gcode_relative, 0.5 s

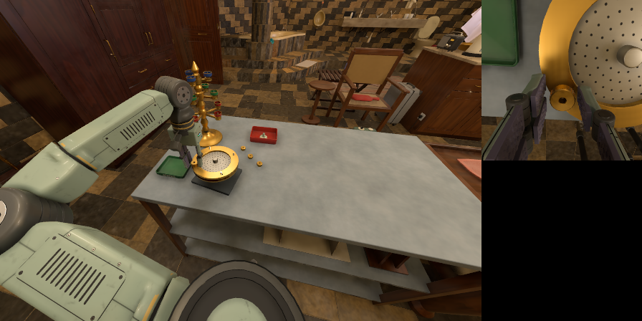R 662 142 120, -1 0 -100, -21 -98 0, 33. Base. Head -3 44. Camera 238 -4 525, 72 -4 -69, -5 -100 0

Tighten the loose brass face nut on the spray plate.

G91 G1 X0.1 Y-0.7 Z1.1 A0.1 B-0.3 C63.6 S32.7
